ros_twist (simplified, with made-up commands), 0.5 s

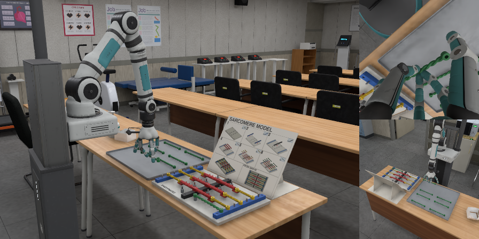R 391 86 806, 0 1 -100, 100 10 0, 7, tips 0 -10 146, 89 -29 145, 7 10 146, -6 10 146, -89 -29 145. Base. Camera -332 -1441 1404, 50 83 -24, 86 -51 -1

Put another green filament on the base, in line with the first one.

twist: {linear: {x: -0.015, y: -0.233, z: 0.000}, angular: {x: 0.00, y: 0.00, z: 0.00}}
gripper: {position: 0.005}
thumb: {thumb_x: 0.000, thumb_y: -0.002, thumb_z: 0.000}
index: {index_x: 0.000, index_y: 0.000, index_z: 0.000}
middle: {middle_x: 0.002, middle_y: 0.000, middle_z: 0.002}
ring: {ring_x: -0.002, ring_y: 0.000, ring_z: 0.002}
little: {little_x: 0.000, little_y: 0.000, little_z: 0.000}
cmd_vel: {linear: {x: 0.000, y: 0.000}, angular: {z: 0.000}}
